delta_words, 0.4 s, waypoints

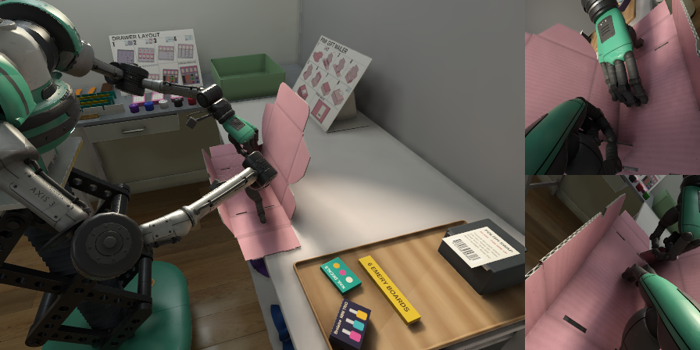R -38 570 648, 12 99 5, -28 -2 96, 96, tips 14 -37 105, 20 128 107, 5 132 107, -13 131 104, -31 125 84. L -62 518 809, 20 97 12, -73 7 68, 0, tips 16 -38 105, 19 -51 109, 7 -45 63, -10 -42 56, -22 -42 51. Base. Camera 1346, -2 59 81, 100 3 0

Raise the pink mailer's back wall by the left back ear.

R down 20 near 5 tipnear 3 cw 1t507506505i501499502m496481510r500500500l500500500 L right 2 down 19 near 1 ccw 1 tipleft 1t503484491i504517486m500500500r500500500l501501501 B500500500
